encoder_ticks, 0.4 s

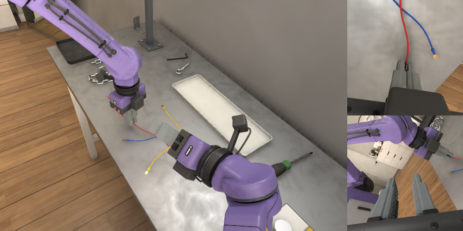R joints 85 64 95 104 146 71 -51, 465 -99 1044, -16 97 -18, 63 -4 -78, 26. L joints 141 -4 18 101 0 -49 -34, 493 116 858, 0 0 -100, -96 -29 0, 4. Torso joints 675. Camera 285 -375 1431, 42 55 -72, 83 -56 5
3013,2775,3127,3231,3709,2855,1472,26,3657,2000,2255,3197,2051,1495,1661,4,675

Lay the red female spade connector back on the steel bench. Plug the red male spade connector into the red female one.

3013,2775,3127,3231,3709,2855,1472,26,3625,1981,2241,3194,2052,1539,1640,0,675
